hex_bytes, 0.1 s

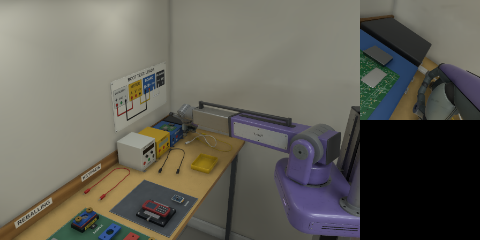R 38 813 1562, -16 99 2, 47 6 88, 0, tips 18 43 102, 21 52 101, 7 33 70, -7 29 64, -17 31 56. Base. Camera 845, 0 41 91, 100 0 0

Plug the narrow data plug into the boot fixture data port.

7E97FD7DE7DE8477BAFFF8008008007FF81080F800800800800800800800800800800800800
